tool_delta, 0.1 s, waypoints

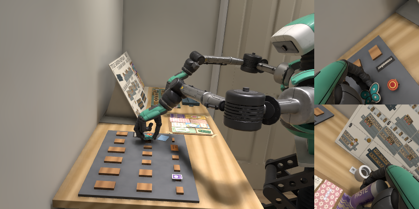R 110 344 1288, 7 100 -4, -100 7 0, 24, tips 15 25 125, 24 65 125, 6 64 125, -10 43 56, -22 42 51. L -10 408 952, -1 100 -2, 100 1 3, 29, tips 15 -23 124, 24 -66 126, 6 -67 125, -9 -40 65, -21 -39 58. Base. Camera 440, 2 28 96, 100 -6 0

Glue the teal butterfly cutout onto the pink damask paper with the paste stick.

R501500499500499500485t501510498i499494499m500497499r500500501l500500500 L500500480500500501496t500498500i500502499m500500500r500500500l500500501 B500500500
